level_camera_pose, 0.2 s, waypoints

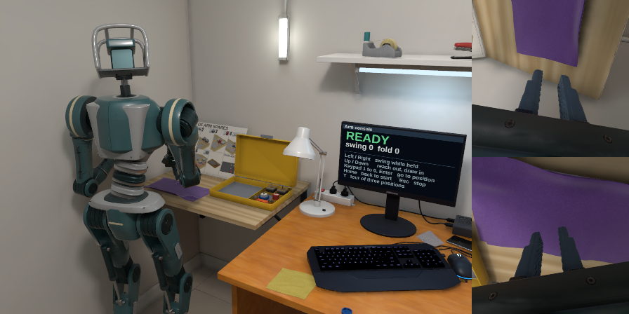R -299 734 1956, 13 98 12, -97 10 23, 22. L -491 697 1998, 25 84 48, -61 52 -60, 22. Base. Camera 813, -1 31 95, 100 2 0
R425684739513598512403510523022 L377674749525584548439552440022 B500500500

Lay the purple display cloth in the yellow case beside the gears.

R421682748505600507416500555022 L376669750527583549437554444022
